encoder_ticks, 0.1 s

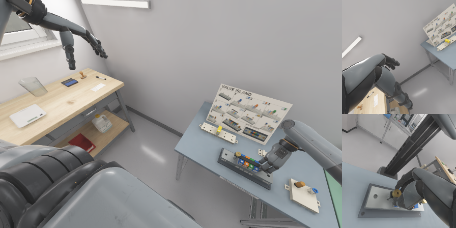R joints 55 47 -61 65 102 -101 -131, 538 -278 109, 1 1 -100, -92 40 -1, 22, tips 16 27 124, 25 66 124, 6 65 124, -13 40 67. L joints -40 75 85 120 101 -98 11, 330 509 553, 0 0 -100, -100 0 0, 96, tips 17 13 122, 29 -106 123, 6 -107 125, -18 -107 121. Torso joints 816. Base. Camera 119 41 720, 58 35 -73, 51 -86 0
2670,2577,1350,2783,3211,903,557,22,16,27,124,25,66,124,6,65,124,-13,40,67,1596,2907,3014,3416,3196,936,2173,96,17,13,122,29,-106,123,6,-107,125,-18,-107,121,816,0,0,2048

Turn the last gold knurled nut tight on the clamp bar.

2708,2546,1275,2799,3129,843,360,18,17,34,122,26,66,124,6,64,123,-13,40,66,1596,2905,3015,3418,3197,935,2174,96,17,13,122,29,-106,123,6,-107,125,-18,-107,121,817,0,0,2048
